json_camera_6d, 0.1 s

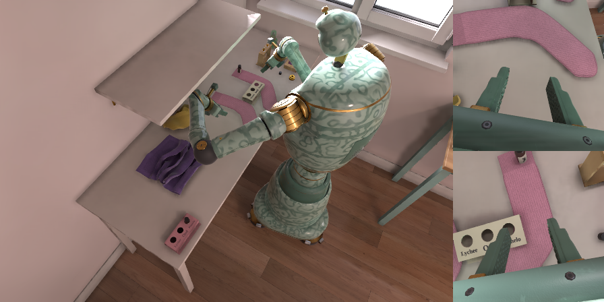R 211 -449 1627, -42 24 88, 57 -68 46, 48. L -26 -198 1454, 48 9 87, 63 66 -41, 49. Base. Camera 1226, 2 -55 -83
{"right": {"position": [0.211, -0.449, 1.627], "rotation": [-0.706, -0.692, -0.151, 0.570, -0.682, 0.458], "gripper": 0.048}, "left": {"position": [-0.026, -0.198, 1.454], "rotation": [0.609, -0.750, -0.258, 0.632, 0.655, -0.413], "gripper": 0.049}, "base": [0.000, 0.000, 0.000]}

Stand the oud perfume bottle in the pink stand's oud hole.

{"right": {"position": [0.173, -0.466, 1.654], "rotation": [-0.705, -0.693, -0.153, 0.570, -0.681, 0.459], "gripper": 0.048}, "left": {"position": [-0.061, -0.222, 1.488], "rotation": [0.610, -0.750, -0.256, 0.634, 0.655, -0.411], "gripper": 0.049}, "base": [0.000, 0.000, 0.000]}
